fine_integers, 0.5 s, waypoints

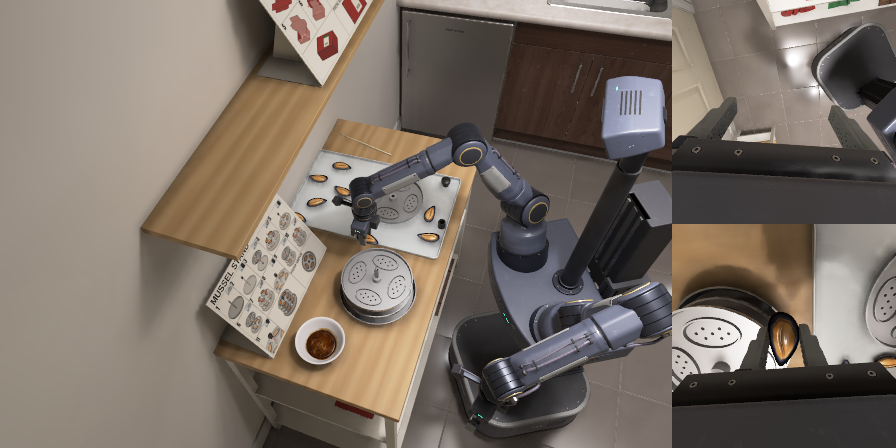R 549 -246 128, 1 0 -100, -51 -86 0, 35. L 377 343 181, 6 -6 -100, -70 -71 0, 110. Base. Camera 664 682 1503, -2 -59 -81, -98 16 -10
54896,-24590,12844,-30279,8353,-135,3454,37666,34347,18076,28759,-11753,1279,11000,0,0,0

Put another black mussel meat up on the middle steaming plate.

51199,-17037,11285,-30328,8081,-73,3079,37669,34384,18064,28768,-11757,1280,11000,-13,10,2
